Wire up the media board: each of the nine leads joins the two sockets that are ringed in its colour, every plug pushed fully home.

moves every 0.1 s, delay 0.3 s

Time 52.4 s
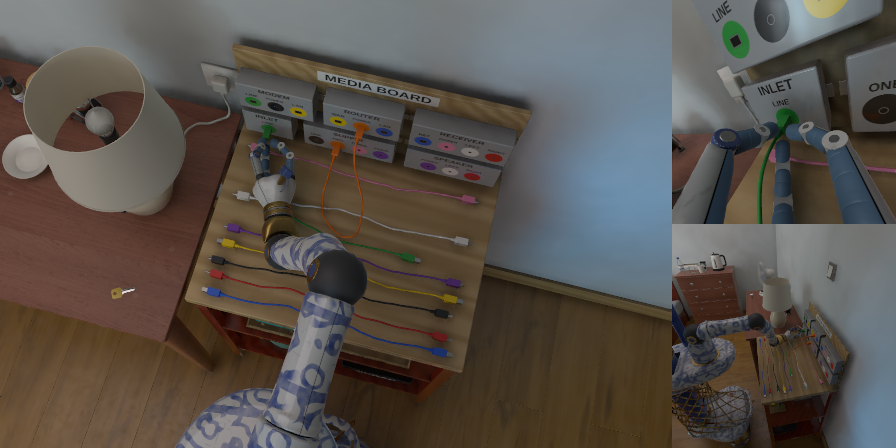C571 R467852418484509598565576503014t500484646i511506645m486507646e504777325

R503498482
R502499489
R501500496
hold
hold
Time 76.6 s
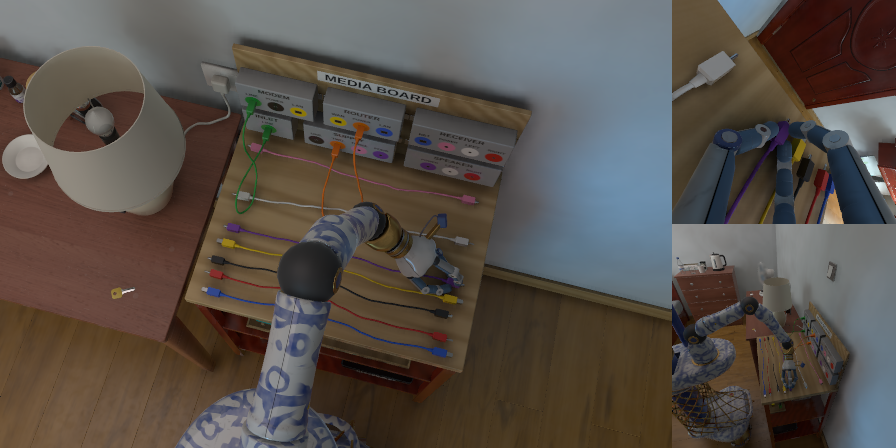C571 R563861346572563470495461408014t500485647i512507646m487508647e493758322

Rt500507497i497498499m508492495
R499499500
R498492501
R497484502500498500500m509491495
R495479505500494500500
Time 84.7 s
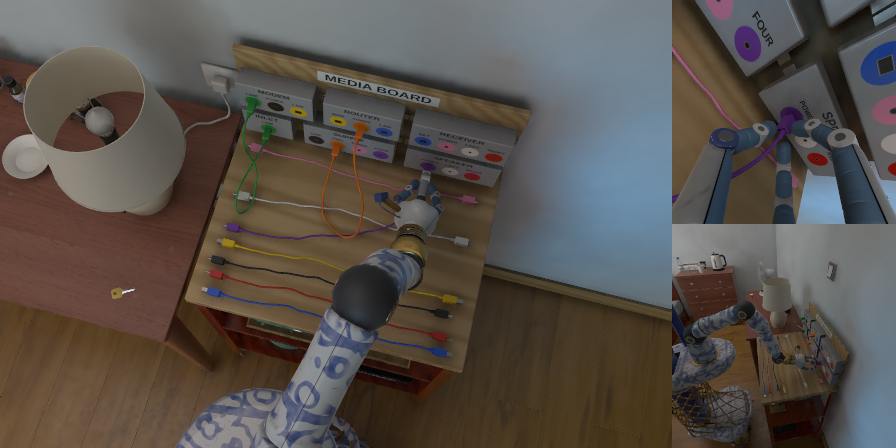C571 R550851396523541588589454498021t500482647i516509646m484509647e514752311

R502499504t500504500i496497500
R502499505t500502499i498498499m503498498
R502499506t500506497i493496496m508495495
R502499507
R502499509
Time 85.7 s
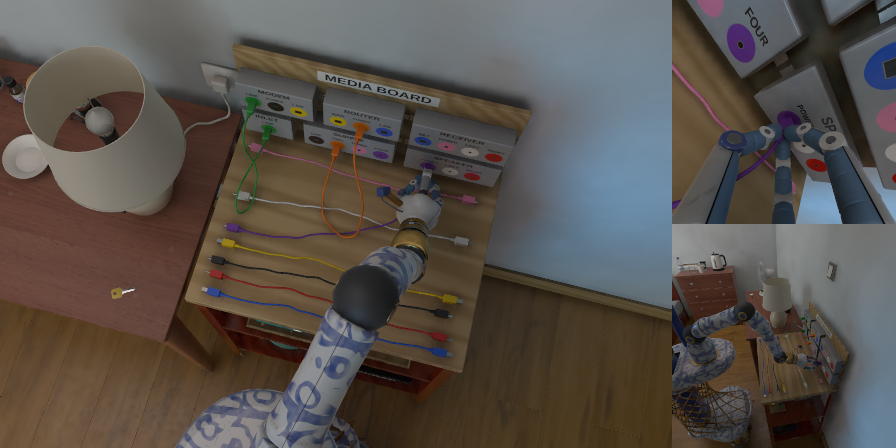C571 R551851399523542588589454499005t500489646i507505645m489505647e514753312

R504499515
hold
hold
R502500510502501500500t500503499i499499499m505498498
R501500505t500501500i500500501m501500500
R500500501t500499500i501501500m499500500
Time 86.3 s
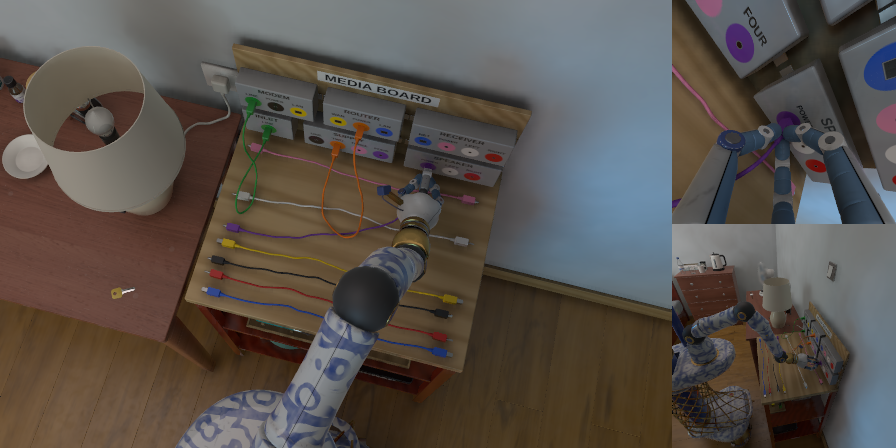C571 R551851399523543587589454500005t500488646i507504644m489504646e514754312

R499500497t500498500i502501500m498501500
R499499496t500497500m498501500
R499497494t500497500i503501500m498501500
R498493492t500494500i507504501m495504500
R497490490i507504501m496504500
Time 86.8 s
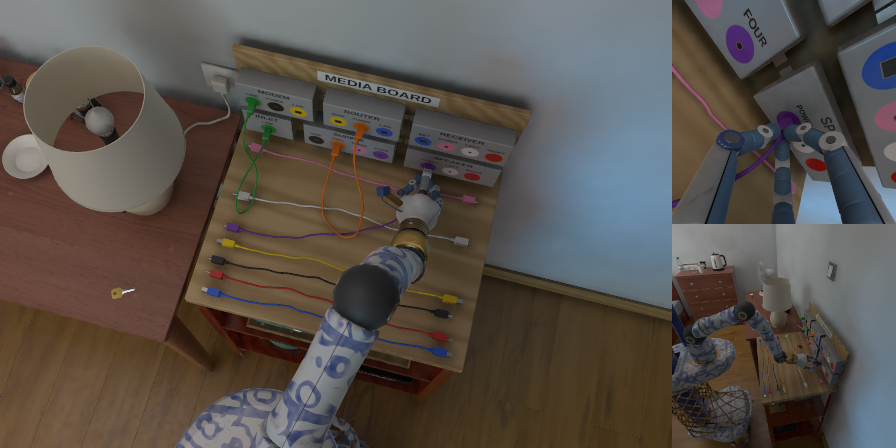C571 R551850398523542588589454498008t500487646i508505645m487505647e514753312

R497488487i506504501
R497488485i504502501
R496490484
R495492484i501501501
R497495490
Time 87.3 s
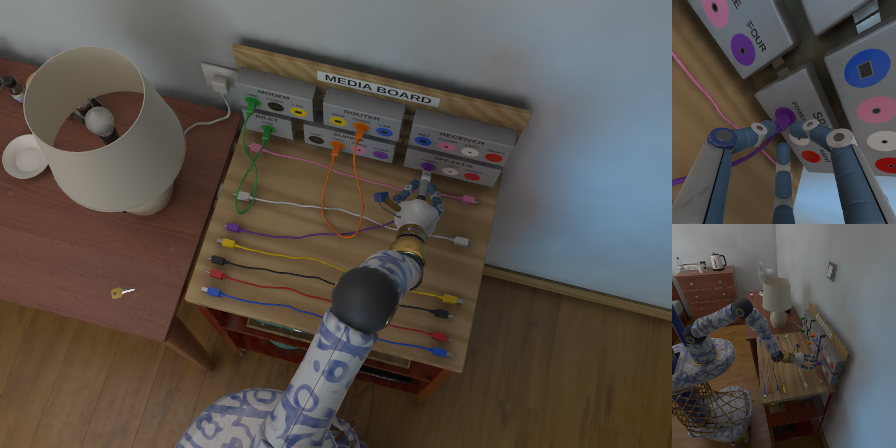C571 R550847394523542588589454498022t500480646i515508646m483509647e513748309

hold
R500500500
hold
R498499498500498500500
R489493489500491499500e501492492
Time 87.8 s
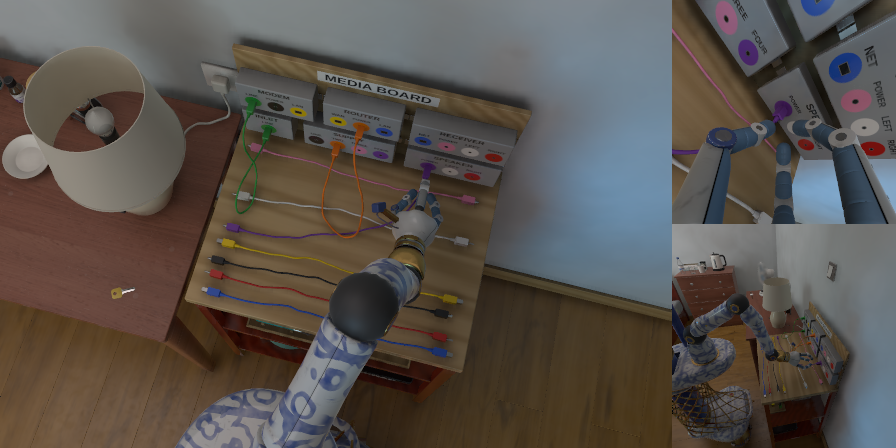C571 R548843387523542588589454498024t500480646i517510647m482509647e513743306

R479487479499483498500
R470482475498477498500
R464480476498474498500
R460480478498473498500
R459479480498472498500
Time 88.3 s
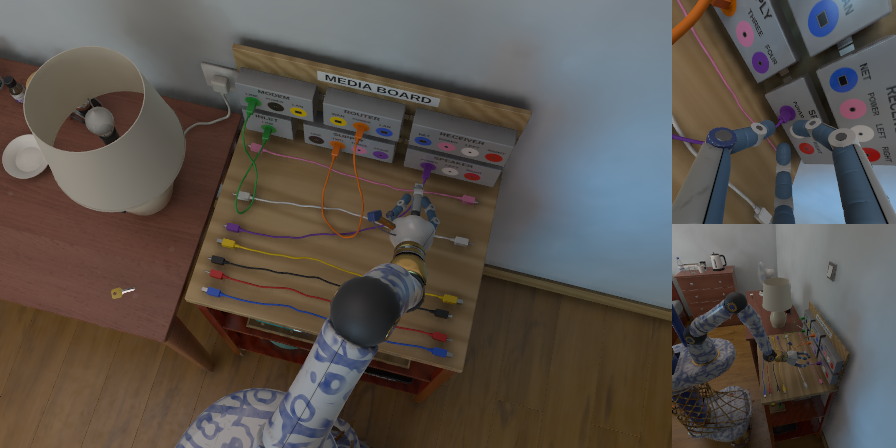C571 R543841383513542590588453509024t500480646i517510647m482509647e514740303

R458480482498472498500
R457483484497473498500
R454485488496473498500
R453488492496473498500
R452491497496473498500
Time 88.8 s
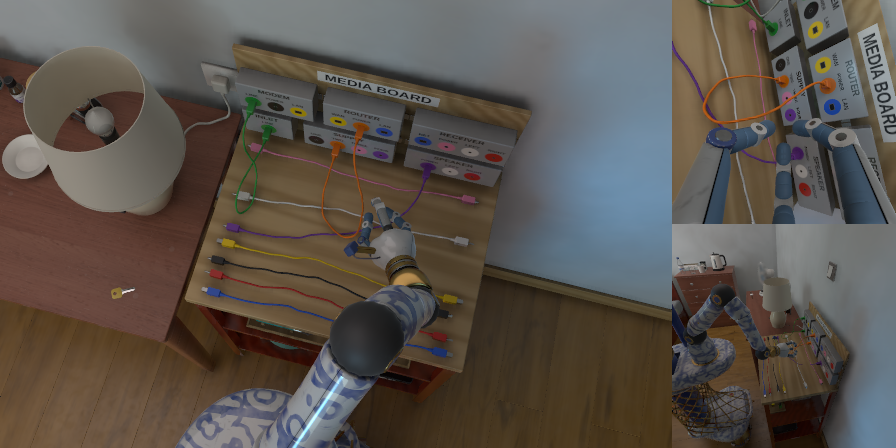C571 R522830372473545585571450549024t500480646i517510647m482509647e513730292

R451493502495473498500
R451496505495473497500
R451499507495473497500
R451501509495474496500
R452504509495475496500
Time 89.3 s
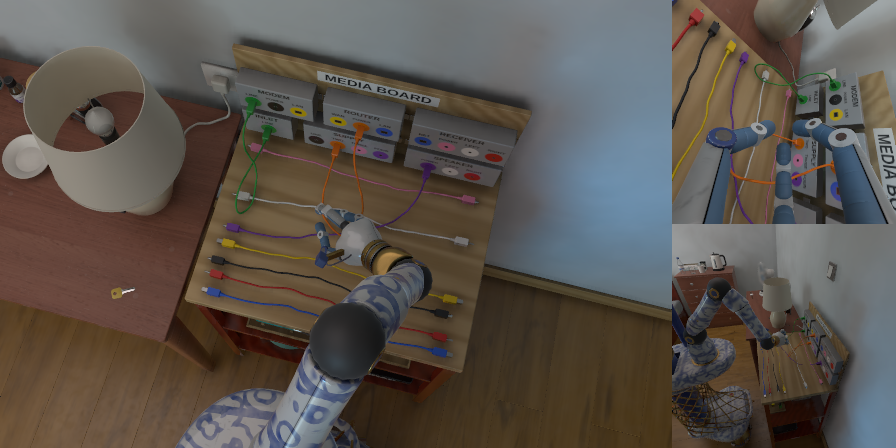C571 R496824368440552560538453579024t500480646i517510647m482509647e506726291

R457510507496478496500
R465518505497481497500
R477527503498487498500
R488535501499494499500
R495539500500498500500
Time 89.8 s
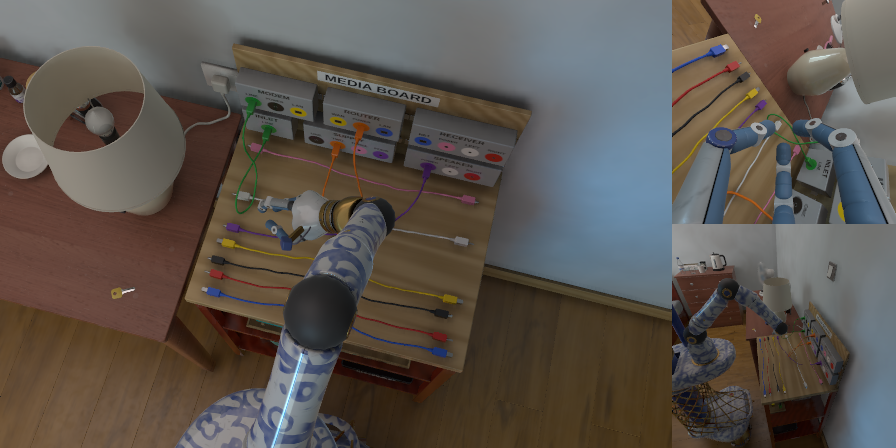C571 R470826370424561523495459591024t500480646i517510647m482510647e497731302

R499541500
R500540500
R500536500
R498528500
R497520500
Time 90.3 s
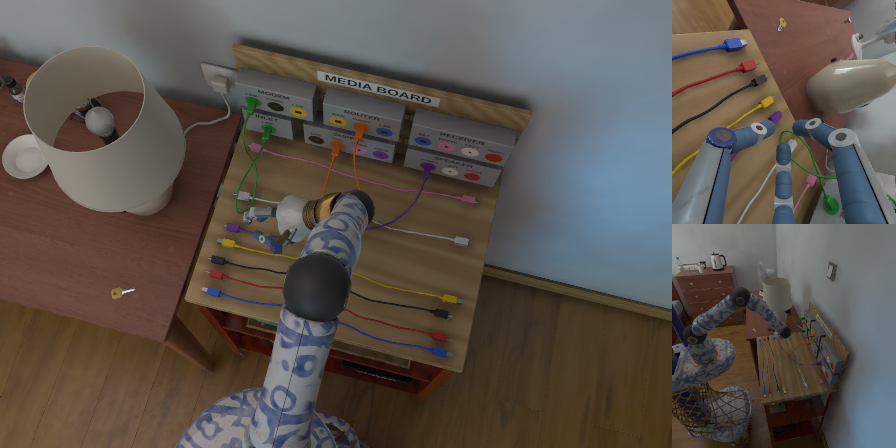C571 R464845371423563512482461590024t500480646i517510647m482510647e497744313

R498510500
hold
hold
hold
R500500500
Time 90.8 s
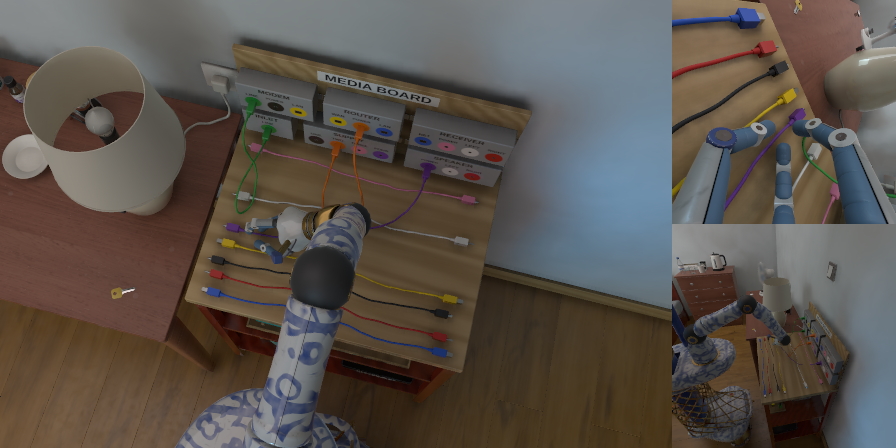C571 R463858371423563512482461590024t500480646i517510647m482510647e498753318

R499500501
R494501504500503500500
R488502507500507500500
R484502507500507500500
R484501506500504500500
R484501505
R485501504
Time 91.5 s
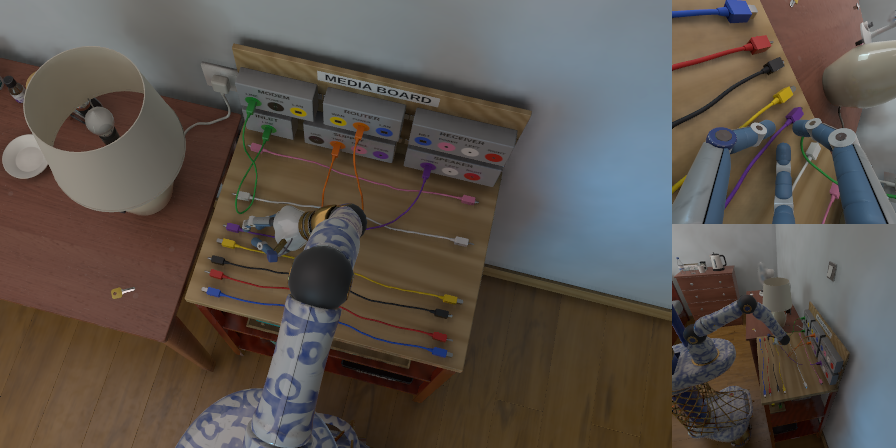C571 R460859373424563516487461591024t500480646i517510647m482510647e497753318

R487502503
R490503502
R494504502
R496504501
hold
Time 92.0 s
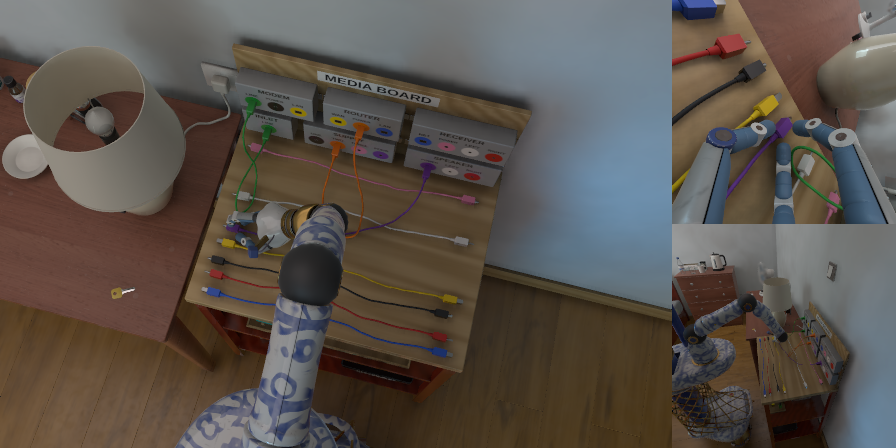C571 R452860375424563518490461592024t500480646i517510647m482510647e493753319

hold
Rt500499501
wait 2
R499500501t500498501
R499499501
R498500501t500498501
R498501500
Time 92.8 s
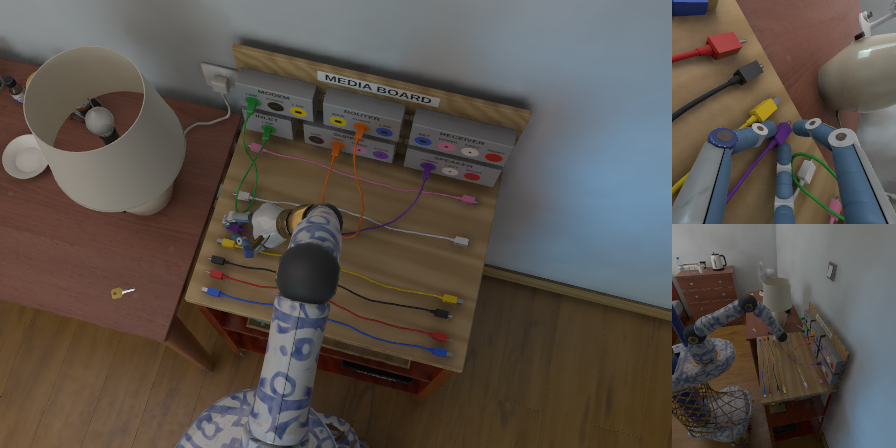C571 R450861376424563518490461592023t500481646i517510647m483510647e493754320

hold
hold
R499502500t500504500i496497500m505498500
Rt500505498i493496497m507497497
Rt500510495i487492493m513493493
R500501500t500513494i483490490m516490490
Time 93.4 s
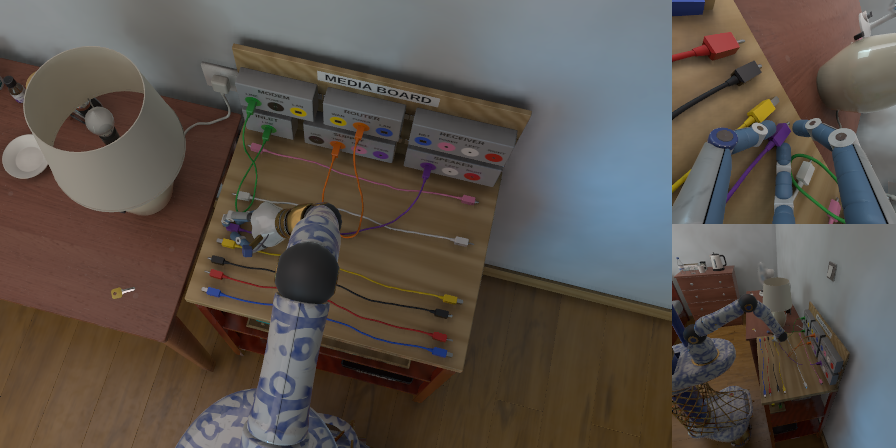C571 R450861376424563518490461592023t500481647i517510647m483510647e492754320

R500501500t500508497i492496496m508493495
Rt500505498i500500501m505493497
Rt500506497i499499500m508491495
R500500500t500507497i498498499m510490494
R501499500t500506497i498499499m508490495
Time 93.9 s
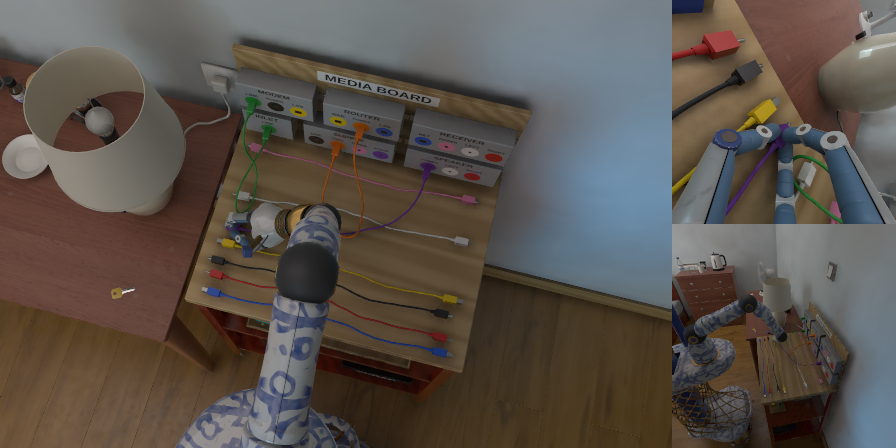C571 R450862376424563518490461592007t500487645i505504641m488509645e492755320

R506495499
R512491497
R522488494
R529486493e514488490
R527479493e512485488
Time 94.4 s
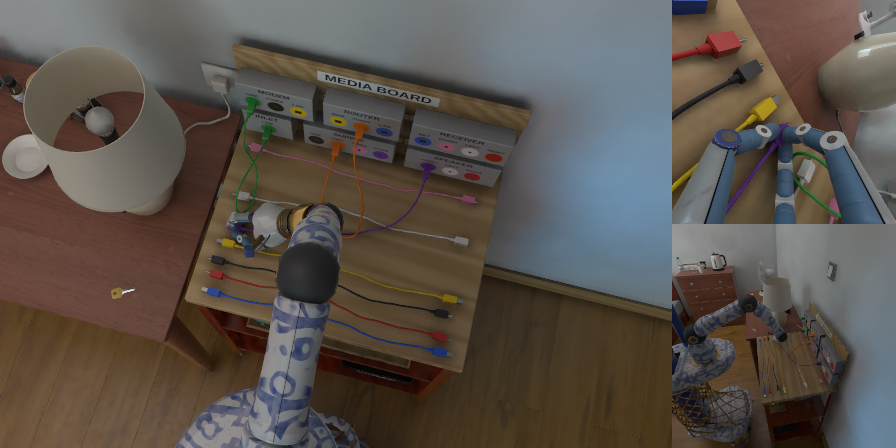C571 R451861376424563518490461592007t500486645i506503642m488508645e493754320

R520472495500500500500m507490495e506480486
R513463497500502500500t500508497m507489494
R510458497500505501500t500507497i499499500m507489495
R514462494501511502500t500508496i499499499m508489494
R522469491502517503500m507490495
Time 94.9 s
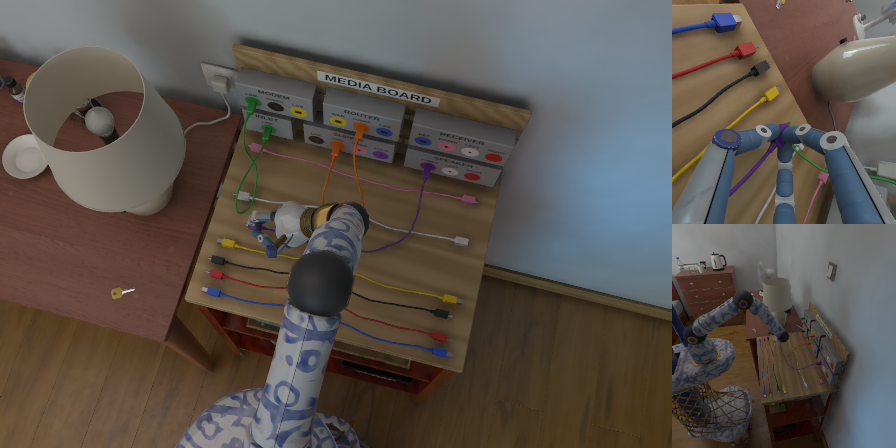C571 R463849373425563519490461592007t500486645i505503642m488508645e498747315

R531477489502522503500t500508496i501500500
R537484488502526504500m507489494
R539488489503527504500
R540488490503527503500t500505498i502501502m504493497
R541488492503527502500
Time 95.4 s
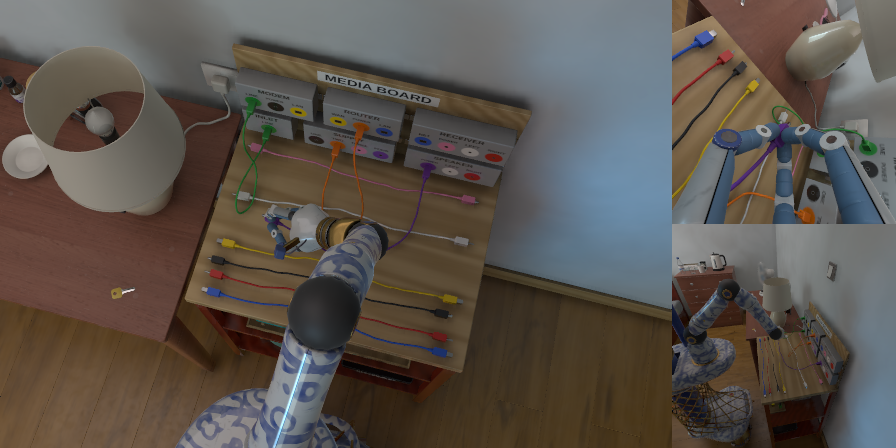C571 R475833369431559542519459589007t500486645i505503642m488508646e499731301

R541490494502527502500
R541494498502527502500i501501500
R540498502502528501500
R536506507501528501500i499500499m505493496
R532514513500528501500t500507496i498499498m507492495
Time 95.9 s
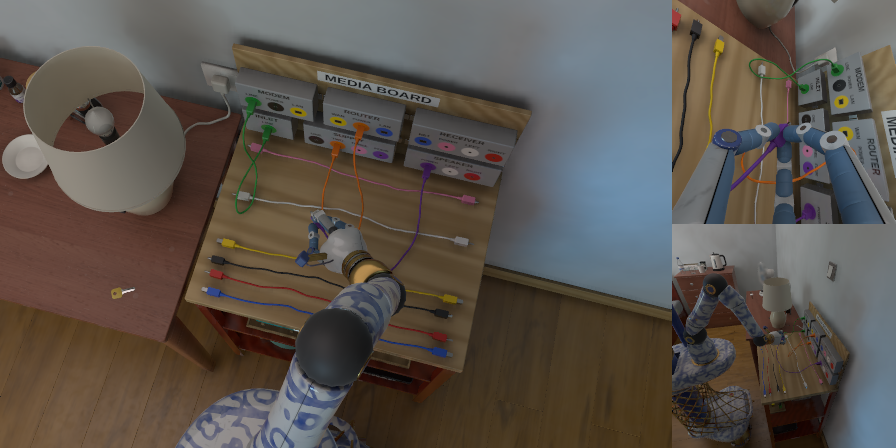C571 R497827366458553573561457566009t500486646i507504643m487508646e503722288

R525521522500528501500t500508496i496498497m508491494
R519524528500528501500t500509495i495497497m509490493
R513523533499525501500t500510495i495497497m510488492
R510521536499522501500t500511495i495497497m511487492
R507522537500515501500
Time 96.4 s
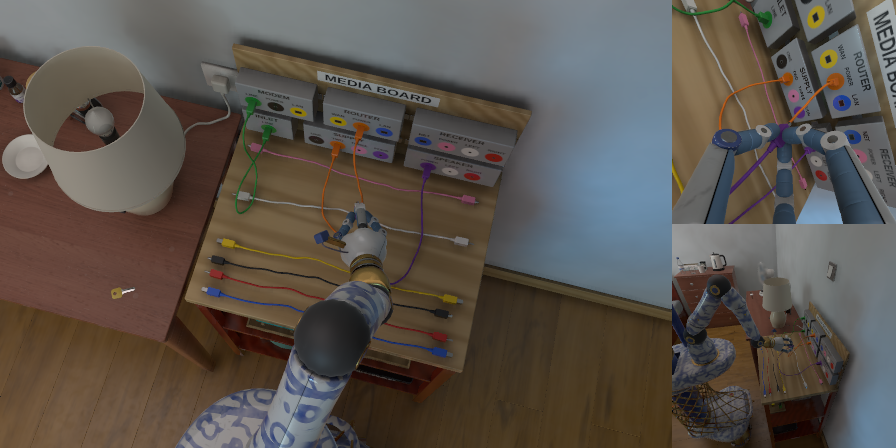C571 R516833373498552585586458528007t500486645i505503641m488508645e502724292

R506523536500508500500
R507522533500503500500
R506518530
R505513525
R503507520e498514511
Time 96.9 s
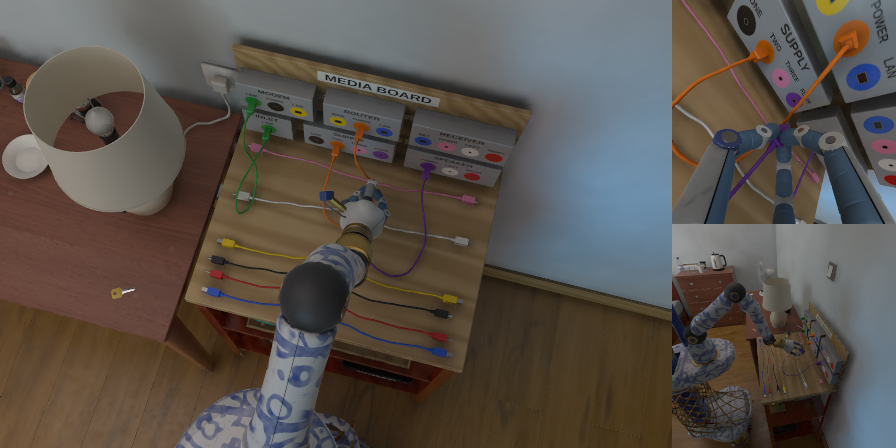C571 R522845391521553582591460503006t500486646i503502640m487507645e496736307

R501503511
R500501504t500508496i502501502m507491495
hold
hold
Ri501500500
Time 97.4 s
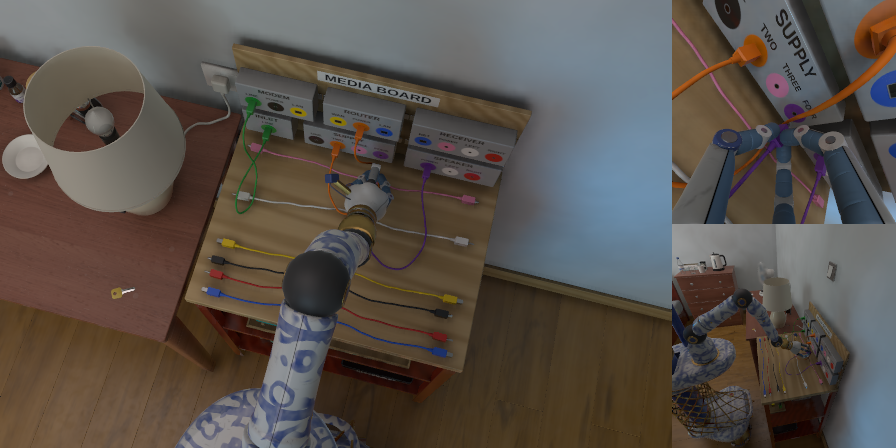C571 R524850401521553582591460503006t500486646i503502640m487507645e496745314

Rt500506497i502501501m505492496
R500499498t500505498i503501501m505494497
R498494489499499500500
R496489479498497500500
R495485472498496500500
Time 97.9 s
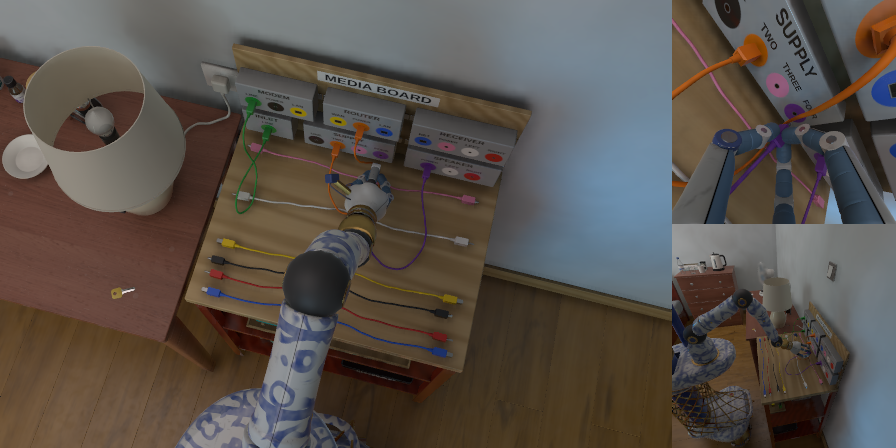C571 R524850401521553582591460503008t500486646i505503642m487507646e496745314

R496485469498497500500t500506497i499500500
R498485467498498500500t500507497i497499499m507492496
R500485467t500508496i495498497m511494494
R507488471t500510496i494497497m513493493
R513493476t500511495i494496497m514491492
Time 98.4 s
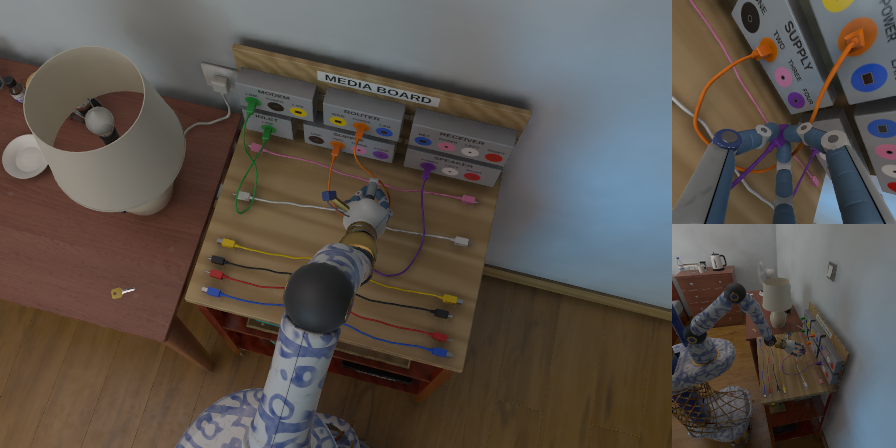C571 R522844388517556581591460508009t500486646i507504643m487508646e497736307

R517497484t500512494i493496496m514489491
R517500490t500507497i498498499m509492495
R511501495
hold
Rt500508496i498499499
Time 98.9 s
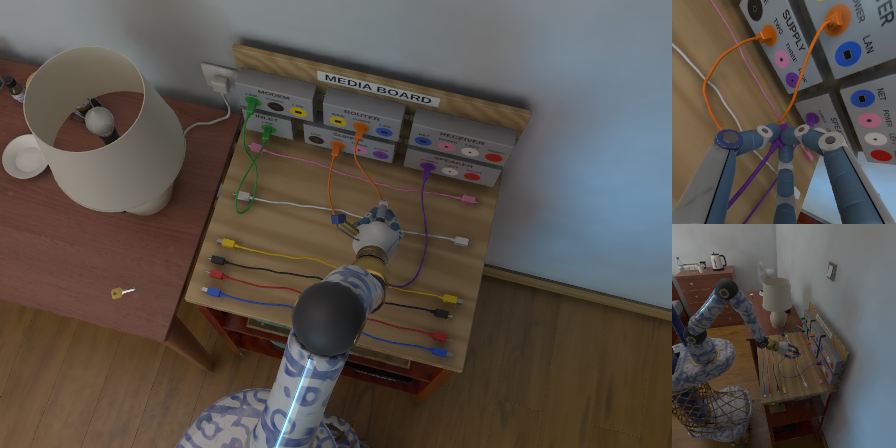C571 R527839376517556581591460509006t500487646i504503642m489509645e501729299

hold
hold
R503504512
R505509524499500500500
R505513531
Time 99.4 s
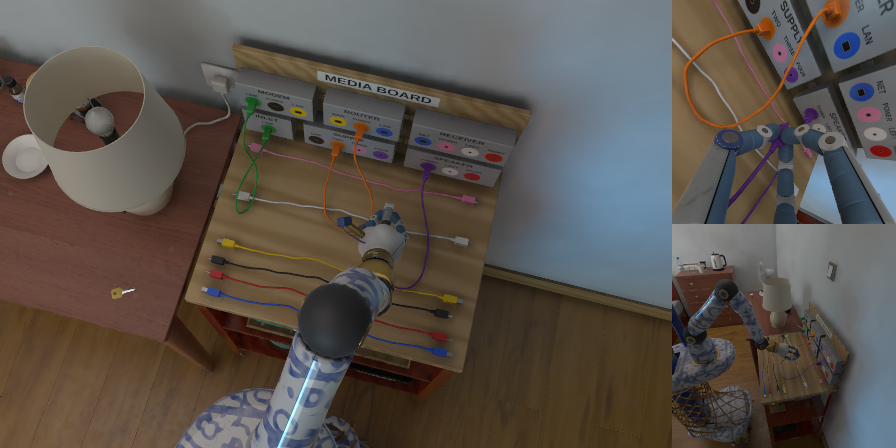C571 R529840375517556581591460509006t500487646i504503642m489509646e503729298

R502514532t500509496i496498498m511491493
R498513532t500510495i495497497m513490492e496520520
R494512531t500512494i492495495m515488490e493519519
R490510527e492516516
R488507522e491512512
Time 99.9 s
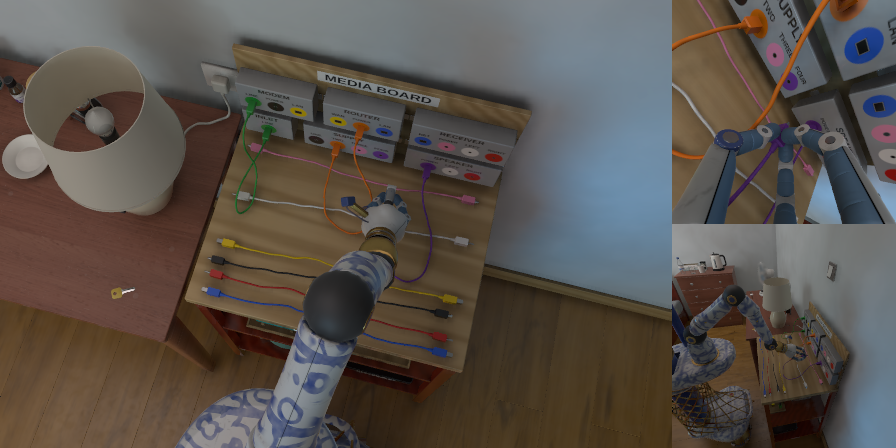C571 R531846388517557580591460509006t500487646i504503642m489509646e504736305

R487504516t500510495i495497497m513490492e490508509
R489503511t500508496i498498499m510491494e491505507
R494501506e494503504
R498500502
hold
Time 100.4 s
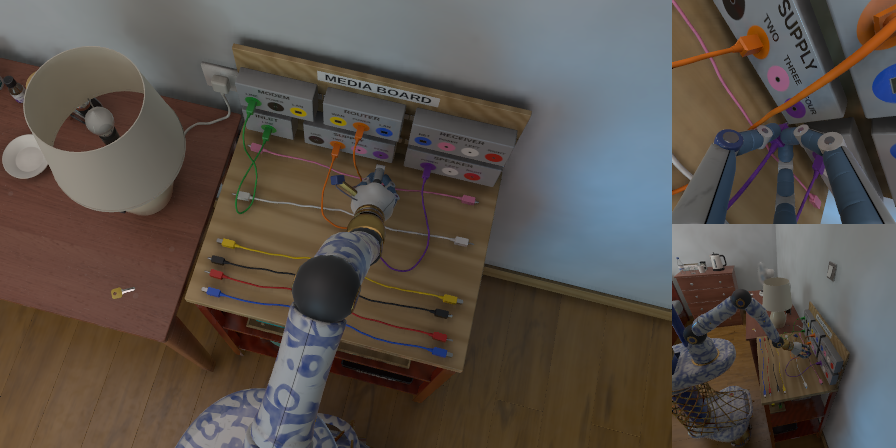C571 R526850400517557581591460509005t500487646i504502642m489509646e500744312

hold
R500500502504502499500
R500500504507505498500
R500500505508506498500
R500500505508505497500
R501500506505503498500
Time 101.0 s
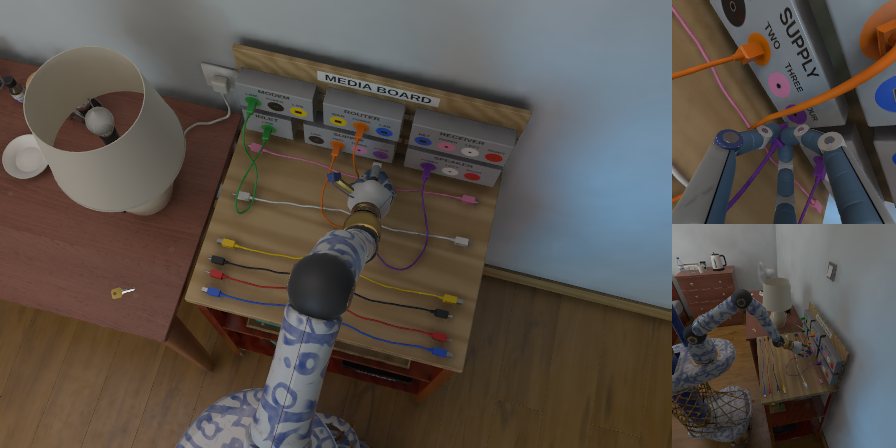C571 R525850402518555582591459508006t500487646i504502642m489509646e498745314

R501500508
R501500507
R501500506
R501500505
R502500505
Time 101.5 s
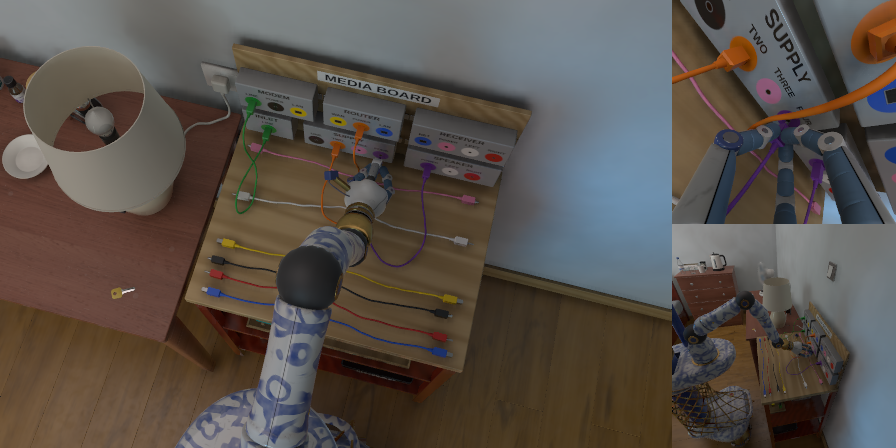C571 R525850405525546585590456497006t500487646i504502642m489509646e494749317

Rt500510495i496498497m512490492
Rt500511494i494497496m514489491
Rt500513494i493496495m516489490
hold
hold
